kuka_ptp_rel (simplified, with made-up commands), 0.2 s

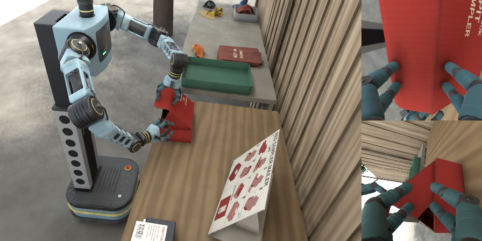R joints 57 63 -119 98 -114 -43 -22, 443 -173 905, 64 75 -16, 9 -28 -95, 26, tips 19 -22 131, 19 21 131, -19 21 131, -19 -21 131. L joints 68 7 -78 78 79 -99 -110, 418 -35 982, -22 0 -97, 97 0 -22, 70, tips 19 43 131, 19 -43 131, -19 -43 131, -19 43 131. Torso joints 794. Base. Camera 528 -1197 1770, -2 78 -62, 100 7 6

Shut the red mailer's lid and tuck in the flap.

R: PTP_REL {A1 -1.28, A2 -5.50, A3 1.05, A4 -5.94, A5 2.32, A6 0.77, A7 -2.30}
L: PTP_REL {A1 0.28, A2 -3.05, A3 -0.19, A4 -3.11, A5 -0.32, A6 0.27, A7 -0.02}
L: GRIP(69.7)
